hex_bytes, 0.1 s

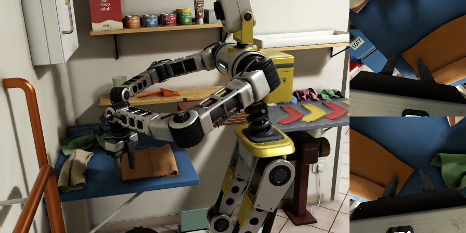R -224 549 1324, 3 100 -2, -79 4 62, 53. L -198 549 1103, 2 100 2, 60 -3 80, 53. Base. Camera 588, -2 31 95, 100 5 0

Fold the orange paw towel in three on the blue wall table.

7FD7FE85E8008008008418087F6860800800800838800800800
